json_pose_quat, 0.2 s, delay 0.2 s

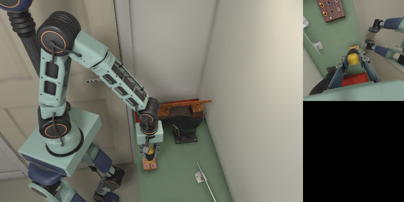R 361 90 966, 1 -1 -100, -89 -46 0, 32. Base. Camera 542 -382 1891, -22 61 -76, 94 34 0
{"arm": {"position": [0.361, 0.090, 0.966], "rotation": [0.001, 0.855, -0.518, 0.004], "gripper": 0.032}, "base": [0.000, 0.000, 0.000]}

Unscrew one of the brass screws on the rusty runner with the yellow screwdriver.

{"arm": {"position": [0.362, 0.101, 1.025], "rotation": [0.002, 0.849, -0.529, 0.007], "gripper": 0.000}}
